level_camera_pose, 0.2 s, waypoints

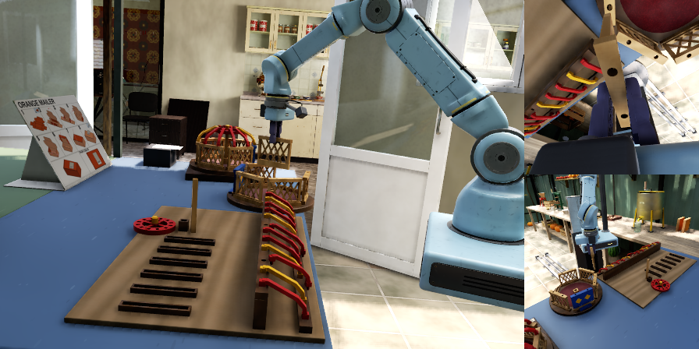R 46 174 1290, 0 100 0, 52 0 85, 14. Base. Camera 393, 2 21 98, 100 -7 0
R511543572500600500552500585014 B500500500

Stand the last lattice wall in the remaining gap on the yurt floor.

R517541587500600500557500582000
